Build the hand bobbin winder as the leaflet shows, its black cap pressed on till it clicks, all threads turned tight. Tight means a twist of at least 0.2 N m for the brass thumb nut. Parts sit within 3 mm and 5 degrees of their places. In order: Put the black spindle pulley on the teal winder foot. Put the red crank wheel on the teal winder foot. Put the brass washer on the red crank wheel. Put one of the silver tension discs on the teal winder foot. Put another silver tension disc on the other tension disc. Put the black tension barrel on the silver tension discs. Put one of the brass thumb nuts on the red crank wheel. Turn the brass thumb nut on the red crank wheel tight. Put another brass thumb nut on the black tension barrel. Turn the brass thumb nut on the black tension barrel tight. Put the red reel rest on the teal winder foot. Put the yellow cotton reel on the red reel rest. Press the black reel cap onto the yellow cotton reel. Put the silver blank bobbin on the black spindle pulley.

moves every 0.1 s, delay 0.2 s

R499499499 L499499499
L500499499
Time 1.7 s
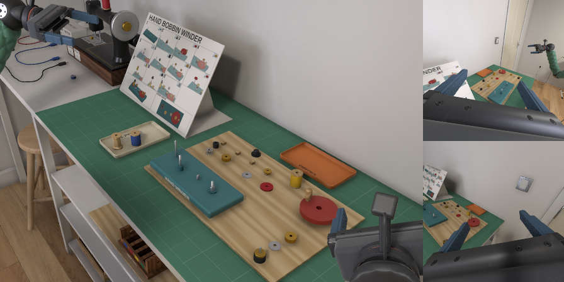C533 R562604367535517592587457475110e532686231 L421591518595511471470516406110e303682490

L503500498
L508503497499500502500e507500503
L513507496497500503500e511503503
L519509494496500504500e514503504
L524512492496500505500e516502505
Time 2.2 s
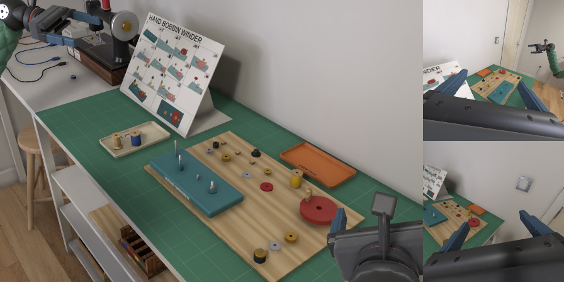C533 R562604367535517592587457475110e532686231 L422592517595512471470515406110e303682490

L529514489495500506500e519502506
L534516487494500507500e523503507
L540519484493500509500e527502508
L544520480494500510500e531501509
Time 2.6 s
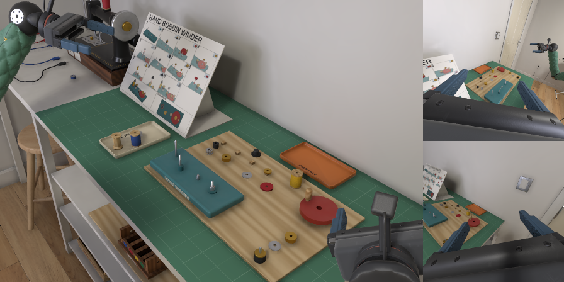C533 R562604367535517592587457475110e532686231 L432597515594517470469507405110e309683491

L547521476494499510500e533501509
L549522473494499511500e535499510
L551523469494499512500e538499510
L553523465494498512500e542497509
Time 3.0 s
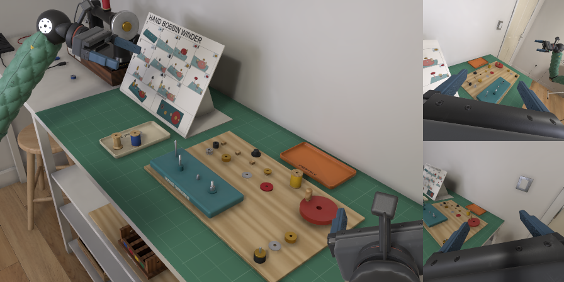C533 R562604367535517592587457475110e532686231 L451606507591527468469493405110e321684495

L554523461495497513500e544495509
L554522457496497513500e545492509
L552522453497496512500e546490509
R499498499 L551522450498495512500e547488508
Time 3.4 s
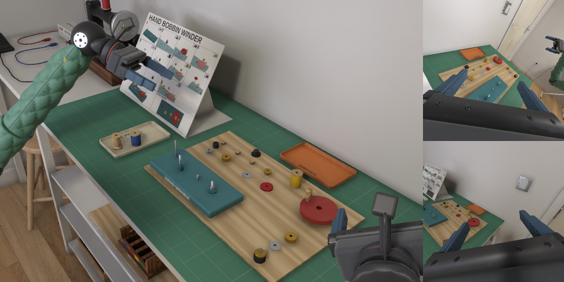C533 R562604367535517592587457475110e532686231 L473616492586540468474480406110e337682499

L548522448500495512500e548485507
L544521447501495511500e547483506
L541521446502494510500e547481505
L537520447503493508500e546479504
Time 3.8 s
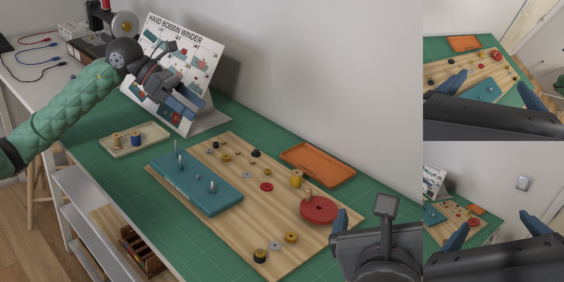C533 R562604366535517592587457475110e532686230 L495626472579554472484474405110e356677502

L533520447504493507500e545476503
L528521449504493506500e543476501
L525520451505493505500e542474500
L521520454506492504500e541473499
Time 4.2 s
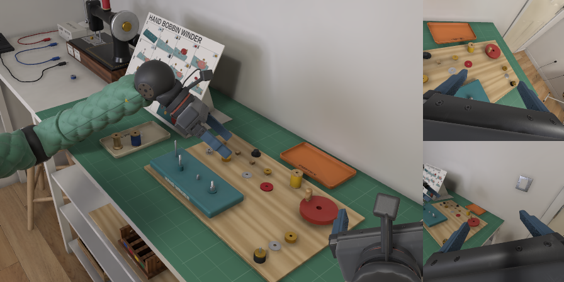C533 R562604366535517592587457475110e532686231 L512636449574565481496476403110e375667504

L517519458506493502500e537472498
L514518461506493501500e534473498
L510517466506494500500e531473497
L508517470506495499500e528475496
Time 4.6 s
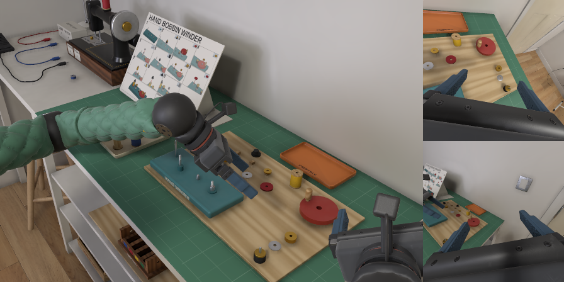C533 R562604366535517592587457475110e532686231 L521645430571570495508484402110e391656504

L506515474505495499500e525477496
L504513478505495498500e523478495
L502512481505496498500e521479495
L501511484504497498500e518481495
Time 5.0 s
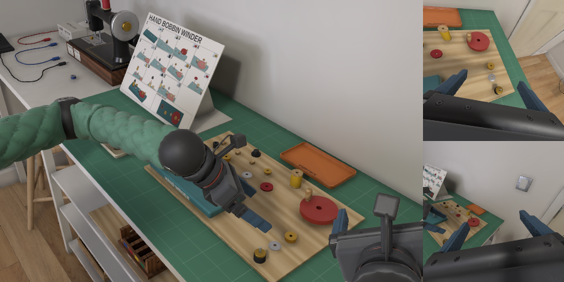C533 R562604366535517592587457475110e532686231 L526653417572569507517492402110e403644502

L500510487503498498500e515484495
L500507490503498498500e512485497
L499505493502498498500e510491496
L499504495e507494497
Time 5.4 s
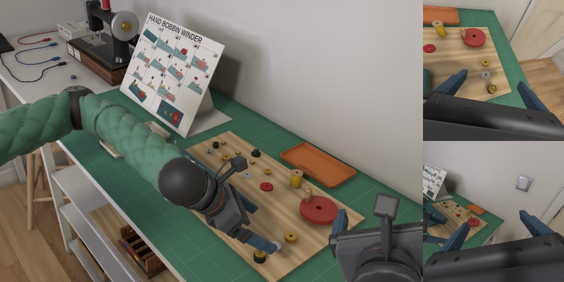C533 R562604366535517592587457475110e532686231 L527658410573566514521498402110e410636501

L499502497501499499500e505496498
hold
hold
hold
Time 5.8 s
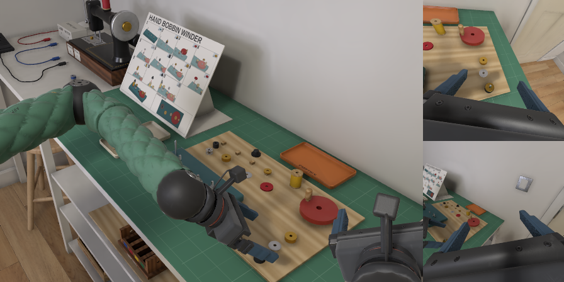C533 R562604366535517592587457475110e532686231 L527661408574564518524500403110e413632500

hold
hold
L498497500
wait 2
L498498499
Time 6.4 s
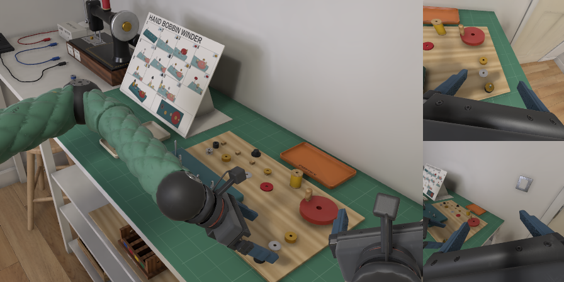C533 R562604366535517592587457475110e532686231 L527660408574564518524500403110e413632500

hold
L499498500500500500460
L499500500500501500460
L499501500500501500460
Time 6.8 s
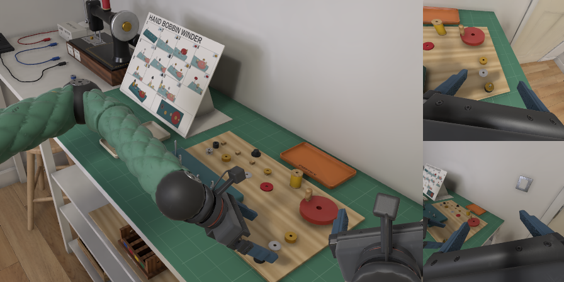C533 R562604366535517592587457475110e532686231 L527660407574564518524500403110e413631500

L498502500500500500460
L499502501500500500460
L499502500500500500477
L499502500
